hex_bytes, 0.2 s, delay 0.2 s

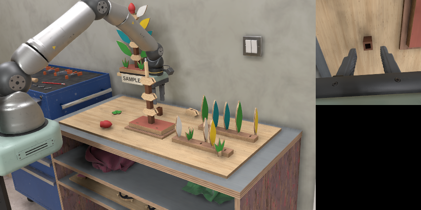R -38 508 1502, 0 100 0, -64 0 -77, 44. Base. Camera 593, -3 33 94, 100 8 0

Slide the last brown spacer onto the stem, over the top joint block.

8047FB93D8008008009A6800800800
